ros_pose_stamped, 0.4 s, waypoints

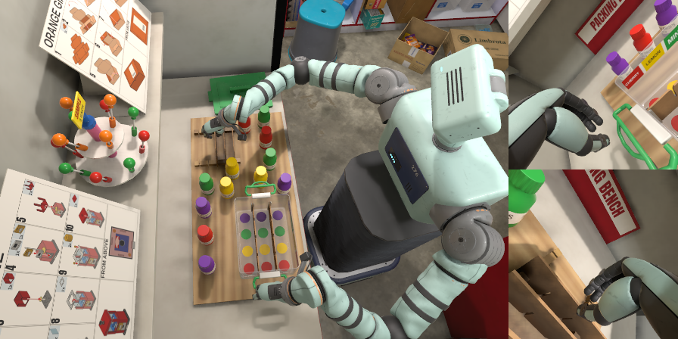R 587 -355 104, -3 -20 -98, 99 -15 0, 14, tips 12 26 105, 17 53 105, 3 52 106. L 545 211 164, -1 0 -100, -99 15 1, 14, tips 12 -26 105, 18 -52 105, 3 -53 105. Base. Camera 617 286 1109, -12 -42 -90, -97 25 1
right_pose: {position: {x: 0.5871, y: -0.3554, z: 0.1043}, orientation: {x: 0.755, y: 0.648, z: -0.076, w: 0.065}}
right_gripper: {position: 0.0145}
right_thumb: {thumb_x: 0.0124, thumb_y: 0.0256, thumb_z: 0.1047}
right_index: {index_x: 0.0172, index_y: 0.0530, index_z: 0.1053}
right_middle: {middle_x: 0.0033, middle_y: 0.0524, middle_z: 0.1055}
left_pose: {position: {x: 0.5451, y: 0.2105, z: 0.1636}, orientation: {x: 0.652, y: -0.758, z: -0.001, w: 0.003}}
left_gripper: {position: 0.0139}
left_thumb: {thumb_x: 0.0125, thumb_y: -0.0261, thumb_z: 0.1046}
left_index: {index_x: 0.0180, index_y: -0.0523, index_z: 0.1051}
left_middle: {middle_x: 0.0033, middle_y: -0.0531, middle_z: 0.1052}
base: {forward: 0.0000, left: 0.0000, turn_left: 0.000}

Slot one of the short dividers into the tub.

right_pose: {position: {x: 0.5876, y: -0.3542, z: 0.0759}, orientation: {x: 0.755, y: 0.648, z: -0.076, w: 0.065}}
right_gripper: {position: 0.0142}
right_thumb: {thumb_x: 0.0123, thumb_y: 0.0255, thumb_z: 0.1047}
right_middle: {middle_x: 0.0033, middle_y: 0.0523, middle_z: 0.1055}
left_pose: {position: {x: 0.5452, y: 0.2103, z: 0.1636}, orientation: {x: 0.652, y: -0.758, z: -0.001, w: 0.003}}
left_gripper: {position: 0.0141}
left_thumb: {thumb_x: 0.0126, thumb_y: -0.0265, thumb_z: 0.1047}
left_index: {index_x: 0.0180, index_y: -0.0522, index_z: 0.1051}
left_middle: {middle_x: 0.0033, middle_y: -0.0532, middle_z: 0.1052}
